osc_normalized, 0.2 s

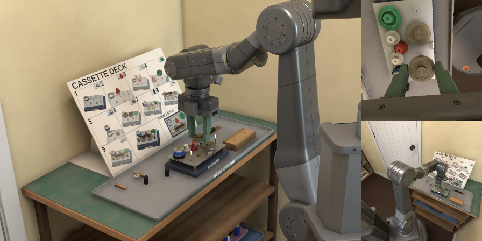R 428 218 906, 0 -1 -100, -66 -75 0, 41. Base. Camera -882 353 1531, 91 -6 -40, -8 -100 -4

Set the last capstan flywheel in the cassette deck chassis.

[-0.011, 0.012, -0.071, 0.000, 0.000, 0.000, 0.36, 0.000, 0.000, 0.000]
